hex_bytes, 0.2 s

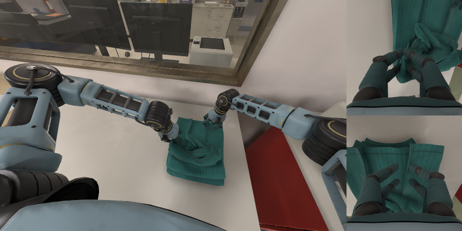R 216 552 387, -9 99 6, 98 10 -19, 20, tips 19 -18 132, 19 18 132, -19 18 131, -19 -18 131. L 2 487 269, 24 96 16, 96 -21 -19, 0, tips 19 3 131, 19 -5 132, -19 -9 130, -19 7 130. Base. Head 15 50. Camera 659, 0 77 64, 100 0 0

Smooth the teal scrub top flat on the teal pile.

7A88B68618F37CC80CD2F8008008008008008008008008008008008007FF804800800800800FFF800800800800800800800800800800800800800800800800800
